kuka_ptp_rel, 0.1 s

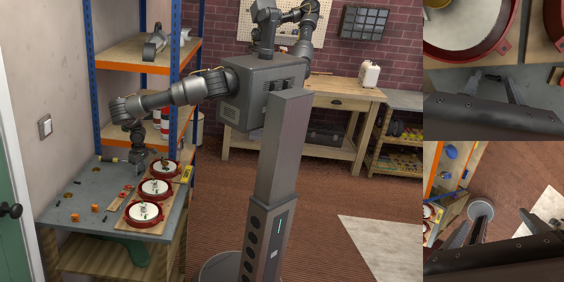R joints -29 137 39 127 -64 31 162, 411 -343 452, 0 0 -100, 0 -100 0, 110. L joints 60 49 -97 89 -59 -18 -26, 446 381 15, 0 0 -100, -46 89 0, 51. Torso joints 920. Base. Camera -910 1109 949, 67 -60 -44, -63 -77 7

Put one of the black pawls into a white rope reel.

L: PTP_REL {A1 0.00, A2 -0.03, A3 -0.01, A4 -0.10, A5 -0.01, A6 0.05, A7 -0.03}
L: GRIP(33.4)
